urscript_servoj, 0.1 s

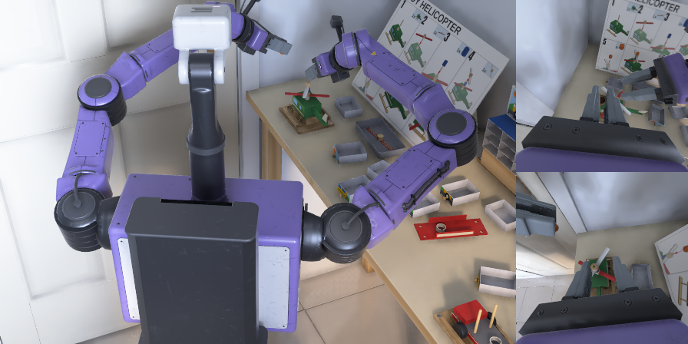R joints 124 50 68 91 91 55 -8, 657 -188 141, 63 40 -67, 54 -84 0, 40. L joints 109 10 90 56 100 55 -27, 680 -97 197, 46 -70 -54, -84 -55 0, 14. Torso joints 541. Base. Camera -968 -177 1074, 79 7 -61, 8 -100 0
servoj([2.1662, 0.8810, 1.1859, 1.5950, 1.5958, 0.9546, -0.1322]) # right
rq_move(147) # right
servoj([1.8964, 0.1818, 1.5728, 0.9855, 1.7428, 0.9514, -0.4669]) # left
rq_move(217) # left
set_torso([0.541])
set_base([0.000, 0.000, 0.0000])

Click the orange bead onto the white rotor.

servoj([2.1515, 0.9049, 1.2065, 1.4722, 1.6757, 1.0217, -0.3286]) # right
servoj([1.8102, 0.0832, 1.6226, 0.8952, 1.7986, 0.9672, -0.6552]) # left
rq_move(255) # left
set_base([0.000, 0.000, -0.0003])
